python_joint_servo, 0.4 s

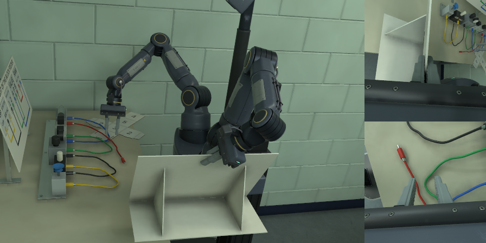R joints 53 42 57 110 140 -45 -57, 442 -193 949, 9 44 -89, 98 -20 0, 34. L joints 34 -7 -39 91 31 93 111, 241 487 1202, 56 -43 -71, -3 -87 50, 3. Torso joints 564. Base. Camera 612 1435 1788, -26 -87 -42, -96 24 10
right.servo_j([0.930, 0.738, 0.990, 1.923, 2.440, -0.793, -0.988])
right.gripper.move(0.034)
left.servo_j([0.588, -0.128, -0.683, 1.586, 0.540, 1.625, 1.939])
left.gripper.move(0.003)
torso.move(0.564)
base.move(0.000, 0.000, 0.000)

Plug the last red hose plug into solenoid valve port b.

right.servo_j([0.775, 0.845, 0.956, 1.982, 2.359, -0.834, -1.097])
left.servo_j([0.588, -0.127, -0.684, 1.580, 0.542, 1.633, 1.943])
left.gripper.move(0.000)
torso.move(0.563)
